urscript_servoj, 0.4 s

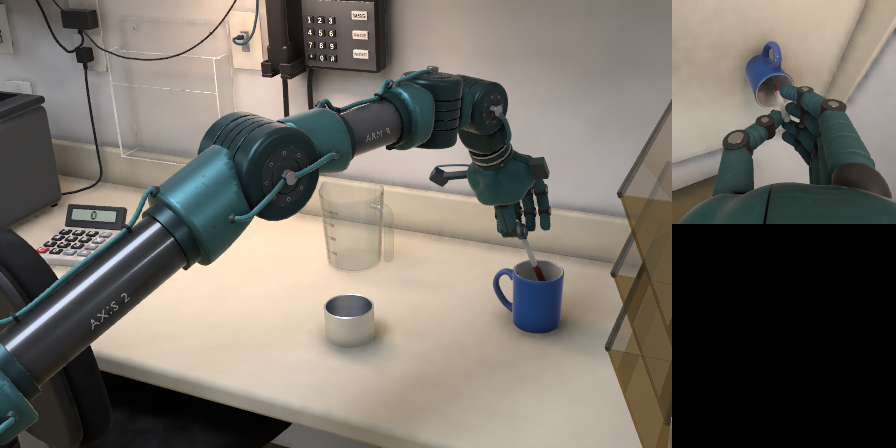R joints 22 61 37 1 54 -28, 846 -340 182, 43 -18 -88, 90 13 41, 0, tips 0 -10 144, 35 4 145, 12 9 147, -12 4 146, -35 4 145. Camera -410 -696 765, 80 43 -41, 46 -89 -5
servoj([0.3888, 1.0701, 0.6445, 0.0092, 0.9412, -0.4838])
rq_move(255)
set_thumb([0.000, -0.010, 0.144])
set_index([0.035, 0.004, 0.145])
set_middle([0.012, 0.009, 0.147])
set_ring([-0.012, 0.004, 0.146])
set_little([-0.035, 0.004, 0.145])

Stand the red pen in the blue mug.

servoj([0.3878, 1.0875, 0.7472, 0.0082, 0.8202, -0.4815])
set_thumb([0.000, -0.004, 0.141])
set_index([0.035, 0.004, 0.146])
set_middle([0.012, 0.001, 0.144])
set_little([-0.035, 0.004, 0.146])
